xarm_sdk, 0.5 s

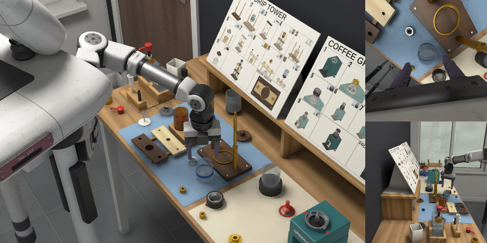R 627 -126 103, 0 0 -100, 65 -76 0, 73. Camera -439 -973 1329, 59 51 -62, 62 -78 -5
arm.set_servo_cartesian([626.9, -126.1, 103.1, -179.9, -0.2, 40.6])
arm.set_gripper_position(563)

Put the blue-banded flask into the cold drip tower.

arm.set_servo_cartesian([629.2, -128.6, 97.2, -180.1, -0.2, 40.6])
